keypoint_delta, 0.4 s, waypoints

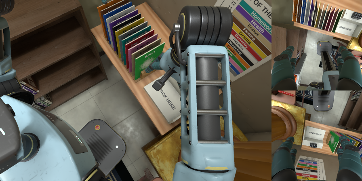R 111 432 174, 0 100 1, -74 0 67, 112, tips 19 -66 131, 19 66 131, -19 66 131, -19 -66 131. L -120 379 468, 0 100 1, 74 0 -67, 112, tips 19 66 131, 19 -66 131, -19 -66 131, -19 66 131. Base. Camera 1724, 3 95 31, 100 -3 0

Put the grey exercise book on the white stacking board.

R501503512499498498499500498 L500506512499499498499501497 B498491520
